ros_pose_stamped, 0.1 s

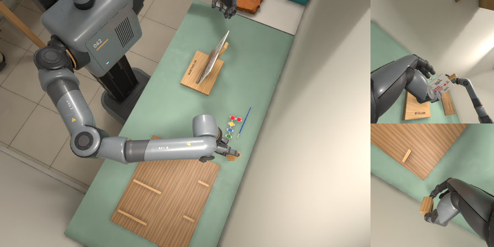R 730 -57 884, 88 24 -41, -42 -2 -91, 22, tips 15 20 123, 26 72 125, 6 45 64, -14 42 57. L 348 396 971, 21 -98 7, -96 -20 19, 50, tips 17 -13 124, 27 -80 125, 6 -79 125, -13 -40 66. Camera 636 -241 1654, -15 21 -97, 79 61 1
right_pose: {position: {x: 0.7299, y: -0.0574, z: 0.8844}, orientation: {x: -0.644, y: 0.539, z: -0.311, w: 0.444}}
right_gripper: {position: 0.0224}
right_thumb: {thumb_x: 0.0152, thumb_y: 0.0196, thumb_z: 0.1233}
right_index: {index_x: 0.0258, index_y: 0.0720, index_z: 0.1247}
right_middle: {middle_x: 0.0056, middle_y: 0.0450, middle_z: 0.0638}
right_ring: {ring_x: -0.0135, ring_y: 0.0425, ring_z: 0.0570}
left_pose: {position: {x: 0.3485, y: 0.3959, z: 0.9707}, orientation: {x: 0.569, y: -0.377, z: 0.523, w: 0.510}}
left_gripper: {position: 0.0497}
left_thumb: {thumb_x: 0.0169, thumb_y: -0.0134, thumb_z: 0.1239}
left_index: {index_x: 0.0265, index_y: -0.0797, index_z: 0.1248}
left_middle: {middle_x: 0.0056, middle_y: -0.0795, middle_z: 0.1250}
left_ring: {ring_x: -0.0131, ring_y: -0.0400, ring_z: 0.0665}

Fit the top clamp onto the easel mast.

right_pose: {position: {x: 0.7251, y: -0.0228, z: 0.8982}, orientation: {x: -0.591, y: 0.566, z: -0.292, w: 0.494}}
right_gripper: {position: 0.0077}
right_thumb: {thumb_x: 0.0241, thumb_y: 0.0556, thumb_z: 0.1113}
right_index: {index_x: 0.0228, index_y: 0.0370, index_z: 0.1097}
right_middle: {middle_x: 0.0056, middle_y: 0.0445, middle_z: 0.0640}
right_ring: {ring_x: -0.0134, ring_y: 0.0425, ring_z: 0.0569}
left_pose: {position: {x: 0.3483, y: 0.3958, z: 0.9710}, orientation: {x: 0.569, y: -0.377, z: 0.523, w: 0.510}}
left_thumb: {thumb_x: 0.0167, thumb_y: -0.0136, thumb_z: 0.1239}
left_index: {index_x: 0.0269, index_y: -0.0794, index_z: 0.1248}
left_middle: {middle_x: 0.0056, middle_y: -0.0796, middle_z: 0.1250}
left_ring: {ring_x: -0.0133, ring_y: -0.0406, ring_z: 0.0659}
